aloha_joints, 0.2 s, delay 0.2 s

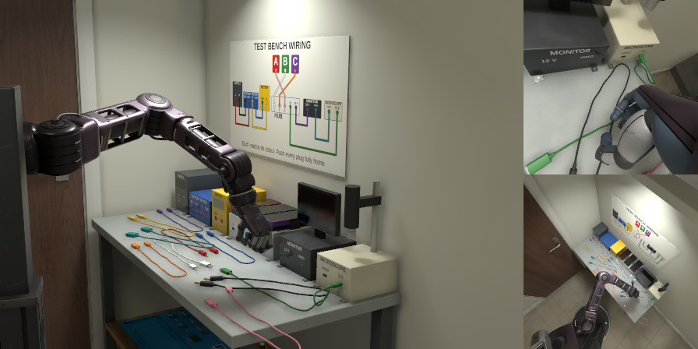R joints 103 37 105 108 -84 -51 -16, 126 -576 85, 28 23 -93, -60 -72 -36, 10, tips 14 23 91, 14 56 92, 5 36 62, -8 34 55, -18 33 50. Torso joints 639. Base. Camera -1184 -253 523, 95 -25 -19, -26 -97 0
[1.791, 0.644, 1.833, 1.883, -1.472, -0.887, -0.272, 0.13, 0.014, 0.023, 0.091, 0.014, 0.056, 0.092, 0.005, 0.036, 0.062, -0.008, 0.034, 0.055, -0.018, 0.033, 0.050, 0.639, 0.000, 0.000, 0.000]

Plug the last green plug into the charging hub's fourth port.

[1.958, 0.686, 1.834, 1.986, -1.243, -1.020, -0.983, 0.14, 0.014, 0.023, 0.091, 0.014, 0.056, 0.092, 0.005, 0.037, 0.062, -0.008, 0.034, 0.055, -0.017, 0.032, 0.050, 0.640, 0.000, 0.000, 0.000]
